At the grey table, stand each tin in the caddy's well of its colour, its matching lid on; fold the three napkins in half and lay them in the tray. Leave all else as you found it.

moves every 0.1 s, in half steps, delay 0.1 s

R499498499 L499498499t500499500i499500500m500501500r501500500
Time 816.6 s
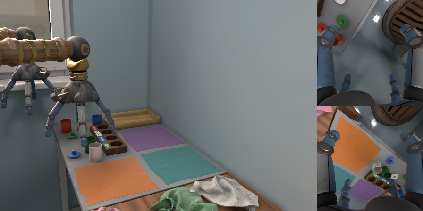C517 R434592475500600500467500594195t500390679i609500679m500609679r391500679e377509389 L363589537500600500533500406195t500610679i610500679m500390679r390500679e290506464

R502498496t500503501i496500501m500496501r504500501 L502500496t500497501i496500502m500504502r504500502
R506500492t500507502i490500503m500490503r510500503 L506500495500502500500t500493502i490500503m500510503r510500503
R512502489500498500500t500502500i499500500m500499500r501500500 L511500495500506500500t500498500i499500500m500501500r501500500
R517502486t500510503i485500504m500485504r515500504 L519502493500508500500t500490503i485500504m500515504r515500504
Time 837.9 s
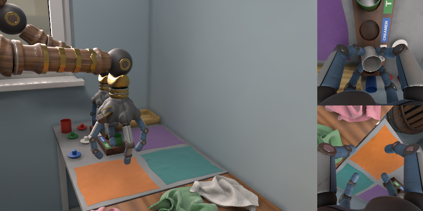C517 R471598450500600500454500589110t500435679i565500678m500565678r436500679e389507389 L440622560500600500470500405046t500534679i532501677m499468677r466502679e366500509

L501510501i495499499m500507498
L501506501
hold
hold
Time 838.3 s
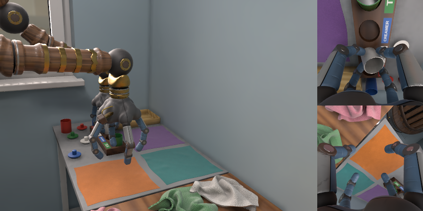C517 R472598450500600500454500589110t500435679i565500678m500565678r436500679e389507389 L440624560499600500470500405047t500535679i532501677m499468677r465501679e366500509

hold
L503498500
L503492500
L501488501
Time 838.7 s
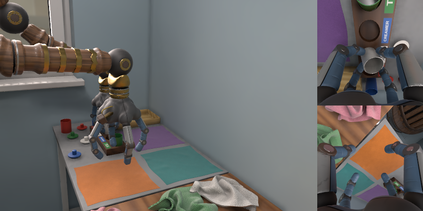C517 R472599450500600500454500589110t500435679i565500678m500565678r436500679e389507389 L440623560499600500470500405047t500534679i532501678m499468678r465501678e366500509

L500484500t500490495i494501497r513500495
L499480499
L499478499
L497484497
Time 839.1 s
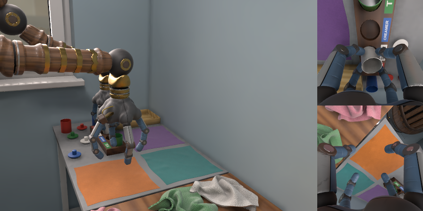C517 R472599450500600500454500589110t500435679i565500678m500565678r436500679e389507389 L440620561500600500470500405046t500533678i533500678m500467678r466500678e364501507

L496490496
L497492497
hold
Lt500492497i493501498m498509496r512502496
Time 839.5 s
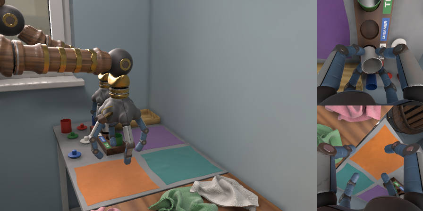C517 R472598450500600500454500589110t500435679i565500678m500565678r436500679e389507389 L440618561500600500470500405046t500533678i533500678m500467678r466500678e363502507

hold
hold
hold
Re504506504 Le501508501
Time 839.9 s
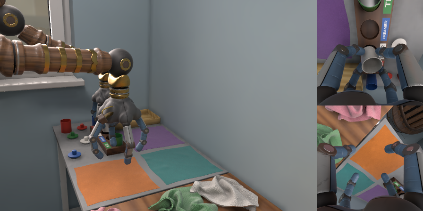C517 R472598450500600500454500589110t500435679i565500678m500565678r436500679e389507389 L440618561500600500470500405047t500533678i533500678m500467678r466500678e363502507

R497496497e503516503 Le499518499
Re501520501 L499496499e497524497
Re503524503 L500494497e496526496
Re504528502 Lr512503495e496532496
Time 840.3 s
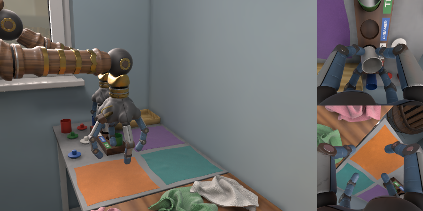C517 R471598450500600500454500589110t500435679i565500678m500565678r436500679e388512388 L440618561500600500470500405047t500533678i533500678m500467678r466500678e360507505

Re504532502 Le493538496
Re503536503 Le494540497
Re504538504 Le496542496
Re506538503 Le496542496
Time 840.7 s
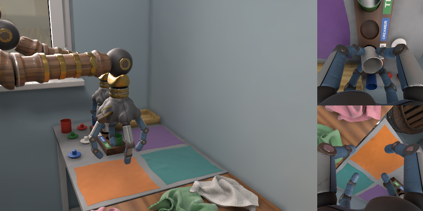C517 R472598450500600500454500589110t500435679i565500678m500565678r436500679e387520388 L440618561500600500470500405047t500533678i533500678m500467678r466501678e357517503

Re506538503 Le497542497
Re507538504 Le499540499
Re507538504 Le500540500
Re508538506 Le500540500
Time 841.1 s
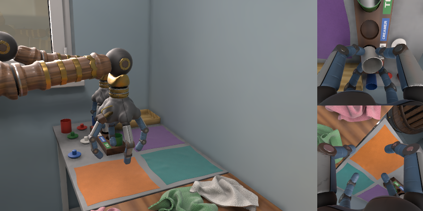C517 R472598450500600500454500589110t500435679i565500678m500565678r436500679e387529387 L440618561500600500470500405047t500533678i533500678m500467678r466501678e355527502

Re508536506 Le501538499
Re508530506 L499500499e503532500
R499500499e508526506 Le504526502
Re508520506 Le504522502
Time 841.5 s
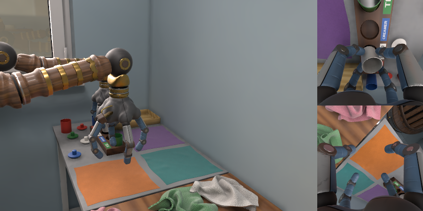C517 R472598450500600500454500589110t500435679i565500678m500565678r436500679e387537388 L440618561500600500470500405047t500533678i533500678m500467678r466501678e354535501

Re508516506 Le504518502
R500500497
hold
hold
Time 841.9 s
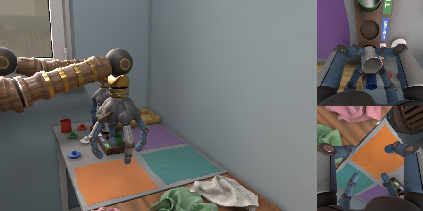C517 R472598450500600500454500589110t500435679i565500678m500565678r436500679e388539388 L440618561500600500470500405047t500533678i533500678m500467678r466501678e354538501

hold
Li494502498m499508497
hold
hold
L499500499499500501500
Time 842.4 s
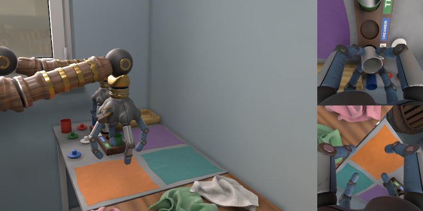C517 R472598450500600500454500589110t500435679i565500678m500565678r436500679e388539388 L440618561500600500470500405047t500533678i533501678m500467678r466501678e354538501

L500500497498500504500
L501502499498500507500
L501502499497500511500
L503502500497500511500
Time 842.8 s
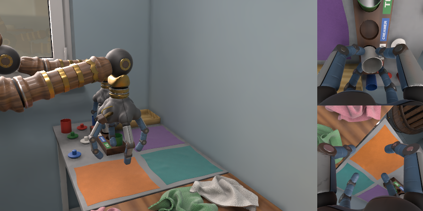C517 R472598450500600500454500589110t500435679i565500678m500565678r436500679e388539388 L440619561494600498470496405047t500533678i533501678m500467678r466501678e359536503

L501502499497500511500
L501502499497500511500
L500502500497500511500
L500500500497500508500
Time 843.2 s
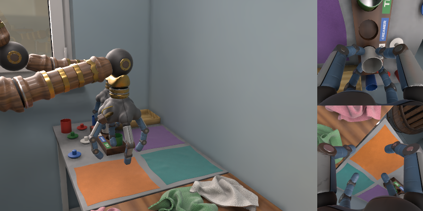C517 R472598450500600500454500589110t500435679i565500678m500565678r436500679e387539388 L441620561485599495471491405047t500533678i533501678m500467678r466501678e365533507

L499498499497500506500
hold
hold
L500500497
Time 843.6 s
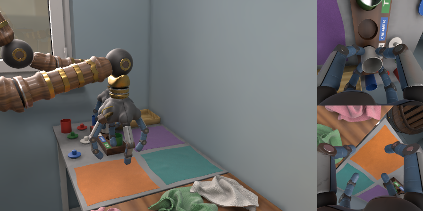C517 R472598450500600500454500589110t500435679i565500678m500565678r436500679e387539388 L441620561483598494471489405047t500533678i533501678m500467678r466501678e367532508

hold
L500500497
L497502497
hold
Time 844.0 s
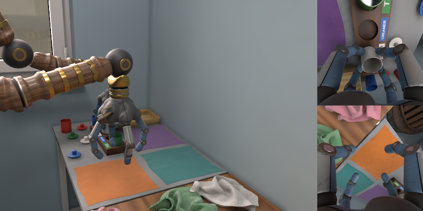C517 R472598450500600500454500589110t500435679i565500678m500565678r436500679e387539388 L441621561483598494471489405047t500533678i533501678m500467678r466501678e367531508

L499500499i494501498r512504495
L499502499
hold
L497502497
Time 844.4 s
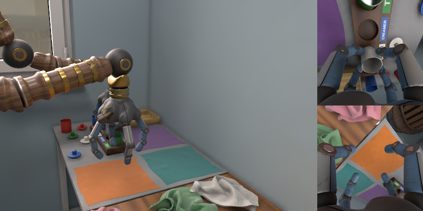C517 R472598450500600500454500589110t500435679i565500678m500565678r436500679e387539388 L441622561483598494471489405047t500533678i533501678m500467678r467501678e367531508

L499504499
L499506499
L500506497
L500506497
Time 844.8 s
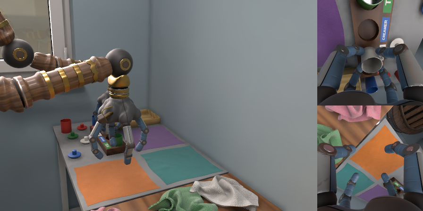C517 R472598450500600500454500589110t500435679i565500678m500565678r436500679e387539388 L441624561483598494471489405047t500533678i533501678m500467678r467501678e368531508

L499506499
L499504499
L499504499
Li494502497m499507497r513502495
